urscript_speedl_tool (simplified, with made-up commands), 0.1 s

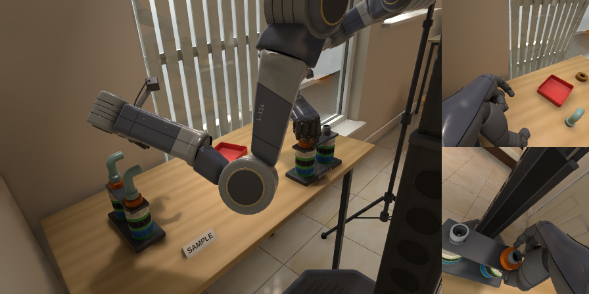R 219 399 765, 0 100 0, 48 0 -88, 29, tips 16 16 124, 15 77 125, 6 43 73, -10 40 63, -21 39 59. L -173 332 683, 52 80 31, 51 0 -86, 43, tips 15 -7 120, 15 -86 120, 6 -43 74, -10 -40 66, -21 -39 60. Base. Camera 534, -4 46 89, 100 9 0

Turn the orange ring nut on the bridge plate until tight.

right: speedl(in_tool([0.000, 0.000, 0.000, 0.00, 0.00, 0.00]), a=5)
right: rq_move(177)
right: set_thumb([0.000, 0.000, 0.000])
right: set_index([0.000, 0.000, 0.000])
right: set_middle([0.000, 0.000, 0.000])
right: set_ring([0.001, -0.001, 0.013])
right: set_little([0.000, 0.000, 0.000])
left: speedl(in_tool([0.000, 0.000, 0.000, 0.00, 0.00, 0.00]), a=5)
left: rq_move(141)
left: set_thumb([0.000, 0.000, 0.000])
left: set_index([0.000, 0.000, 0.000])
left: set_middle([0.000, 0.000, 0.000])
left: set_ring([0.000, 0.000, 0.000])
left: set_little([0.000, 0.000, 0.000])
set_base([0.000, 0.000, 0.00])
